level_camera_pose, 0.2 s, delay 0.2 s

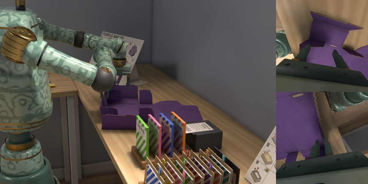R -154 563 1663, -1 97 24, -100 -1 -1, 17. L -90 561 1770, -1 100 -1, 100 1 3, 74. Base. Camera 647, 0 31 95, 100 -1 0
R461641666499597524400499499017 L477640693499600499600501503074 B500500500

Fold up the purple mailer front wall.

R463641666499597524400500499016 L479641693499600500600501503074
